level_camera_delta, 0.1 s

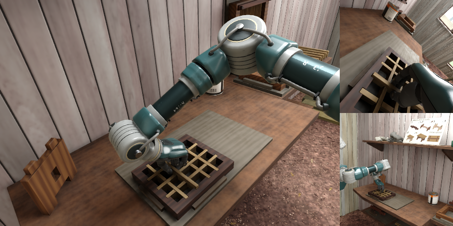R -38 497 464, 7 100 3, 72 -7 69, 5, tips 15 37 125, 24 57 125, 6 57 126, -10 43 56, -22 42 51. Base. Camera 544, -5 55 83, 100 9 0

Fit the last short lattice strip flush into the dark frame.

R500505500500500500496t501514495i499495499m500493497r500500500l500500500 B500500500
